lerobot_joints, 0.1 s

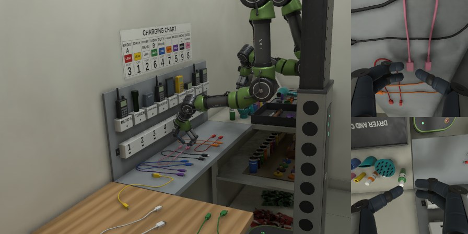R joints 9 -26 133 -37 -87 -99, 336 -323 200, 23 1 -97, 0 100 1, 21, tips 0 -20 130, 12 18 131, -12 18 131. L joints 4 -10 92 24 -48 161, 441 186 26, -6 -21 -98, 99 -15 -3, 21, tips 0 19 129, 12 -18 130, -12 -18 130. Torso joints 816. Base. Camera -357 1669 646, 48 -83 -27, -87 -48 -6
{"right_j1.pos": 9.0, "right_j2.pos": -26.5, "right_j3.pos": 133.2, "right_j4.pos": -37.1, "right_j5.pos": -87.1, "right_j6.pos": -98.9, "right_grip.pos": 17, "right_thumb_x.pos": 0.0, "right_thumb_y.pos": -20.1, "right_thumb_z.pos": 130.0, "right_index_x.pos": 11.5, "right_index_y.pos": 18.1, "right_index_z.pos": 130.7, "right_middle_x.pos": -11.5, "right_middle_y.pos": 18.4, "right_middle_z.pos": 131.0, "left_j1.pos": 4.2, "left_j2.pos": -10.2, "left_j3.pos": 91.9, "left_j4.pos": 24.0, "left_j5.pos": -47.5, "left_j6.pos": 160.6, "left_grip.pos": 16, "left_thumb_x.pos": 0.0, "left_thumb_y.pos": 19.5, "left_thumb_z.pos": 129.5, "left_index_x.pos": 11.5, "left_index_y.pos": -18.3, "left_index_z.pos": 130.3, "left_middle_x.pos": -11.5, "left_middle_y.pos": -18.0, "left_middle_z.pos": 130.1, "t1.pos": 816.2, "forward.pos": 0.0, "left.pos": 0.0, "turn_left.pos": 0.0}

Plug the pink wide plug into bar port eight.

{"right_j1.pos": 9.0, "right_j2.pos": -26.5, "right_j3.pos": 133.2, "right_j4.pos": -37.1, "right_j5.pos": -87.1, "right_j6.pos": -98.9, "right_grip.pos": 17, "right_thumb_x.pos": 0.0, "right_thumb_y.pos": -20.7, "right_thumb_z.pos": 130.3, "right_index_x.pos": 11.5, "right_index_y.pos": 18.7, "right_index_z.pos": 131.1, "right_middle_x.pos": -11.5, "right_middle_y.pos": 18.7, "right_middle_z.pos": 131.1, "left_j1.pos": 3.3, "left_j2.pos": -10.3, "left_j3.pos": 90.6, "left_j4.pos": 23.4, "left_j5.pos": -45.4, "left_j6.pos": 161.8, "left_grip.pos": 16, "left_thumb_x.pos": 0.0, "left_thumb_y.pos": 19.4, "left_thumb_z.pos": 129.4, "left_index_x.pos": 11.5, "left_index_y.pos": -18.5, "left_index_z.pos": 130.4, "left_middle_x.pos": -11.5, "left_middle_y.pos": -18.0, "left_middle_z.pos": 130.1, "t1.pos": 816.2, "forward.pos": 0.0, "left.pos": 0.0, "turn_left.pos": 0.0}
